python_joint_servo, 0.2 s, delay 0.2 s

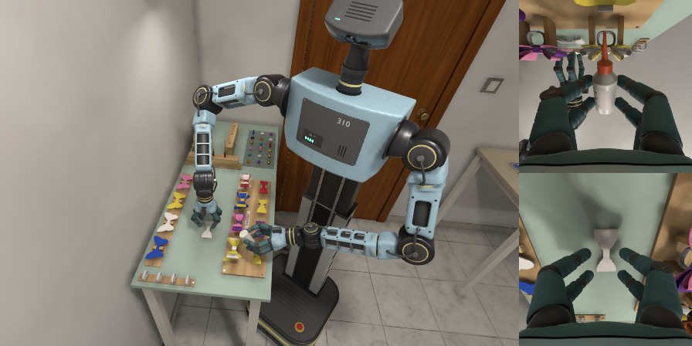R joints 13 70 -62 108 -130 55 99, 295 -334 56, 0 1 -100, -58 82 1, 37, tips 18 -27 131, 19 26 131, -19 26 131, -19 -26 131. L joints 8 25 -80 94 -79 -18 7, 293 -119 128, 51 -80 -31, 85 53 0, 27, tips 19 21 131, 19 -23 131, -19 -22 131, -19 21 131. Torso joints 889. Base. Camera 789 241 963, -63 -43 -65, -61 79 7
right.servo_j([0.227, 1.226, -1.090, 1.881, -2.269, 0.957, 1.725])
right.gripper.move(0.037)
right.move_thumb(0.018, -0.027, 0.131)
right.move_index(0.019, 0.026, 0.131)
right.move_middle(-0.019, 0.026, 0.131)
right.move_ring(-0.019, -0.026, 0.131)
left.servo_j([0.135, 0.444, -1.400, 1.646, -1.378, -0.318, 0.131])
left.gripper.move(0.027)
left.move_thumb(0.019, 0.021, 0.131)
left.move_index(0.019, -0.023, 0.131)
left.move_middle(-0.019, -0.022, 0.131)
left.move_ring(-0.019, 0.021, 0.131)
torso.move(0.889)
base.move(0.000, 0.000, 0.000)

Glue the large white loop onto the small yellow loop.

right.servo_j([0.220, 1.209, -1.095, 1.863, -2.290, 0.948, 1.730])
right.move_thumb(0.018, -0.026, 0.130)
right.move_index(0.019, 0.027, 0.131)
left.servo_j([0.135, 0.445, -1.400, 1.647, -1.379, -0.318, 0.132])
left.gripper.move(0.012)
left.move_thumb(0.019, 0.017, 0.130)
left.move_index(0.021, -0.016, 0.129)
left.move_middle(-0.018, -0.014, 0.129)
left.move_ring(-0.019, 0.014, 0.129)
base.move(0.000, 0.000, 0.001)
